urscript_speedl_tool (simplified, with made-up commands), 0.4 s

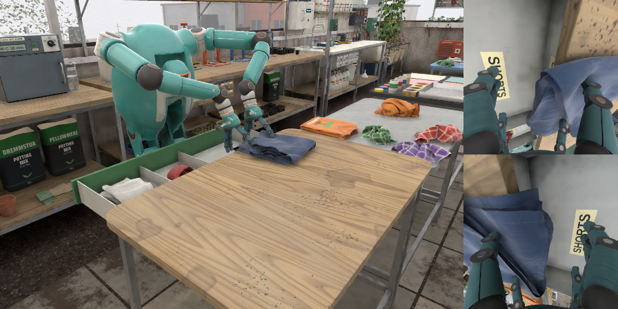R 31 526 1311, 36 92 -17, -66 38 65, 126, tips 0 -75 146, 12 75 146, -12 74 147. L 116 524 1405, 24 91 -34, 73 -40 -56, 126, tips 0 75 145, 12 -74 147, -12 -74 146. Base. Camera 1317, 0 39 92, 100 1 0

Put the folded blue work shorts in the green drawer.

right: speedl(in_tool([0.002, -0.028, 0.011, 0.00, 0.00, 0.00]), a=5)
right: rq_move(1)
right: set_thumb([0.000, 0.000, 0.000])
right: set_index([0.000, 0.000, 0.000])
right: set_middle([0.000, 0.000, 0.000])
left: speedl(in_tool([0.000, 0.000, 0.000, 0.00, 0.00, 0.00]), a=5)
left: rq_move(18)
left: set_thumb([0.000, 0.000, 0.000])
left: set_index([0.000, 0.000, 0.000])
left: set_middle([0.000, 0.000, 0.000])
set_base([0.000, 0.000, 0.000])
